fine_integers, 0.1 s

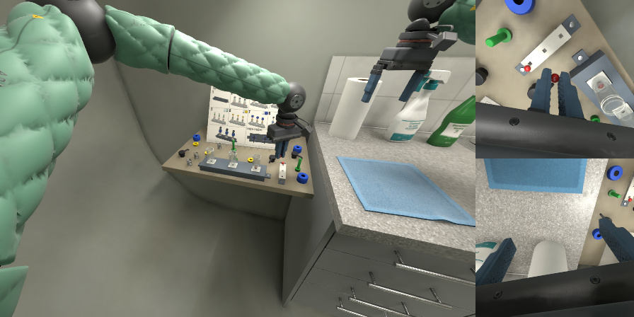R 598 -487 302, 0 0 -100, 0 100 0, 110. L 634 -211 90, 0 0 -100, -27 96 0, 11. Camera 148 -13 429, 81 -6 -58, -8 -100 0
59833,-48652,30172,1,-31413,-38,11000,63389,-21109,9002,-4269,31104,-1,1089

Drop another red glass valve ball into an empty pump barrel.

59849,-48651,30178,10,-31407,-50,11000,63969,-17834,11142,-4274,31129,43,972
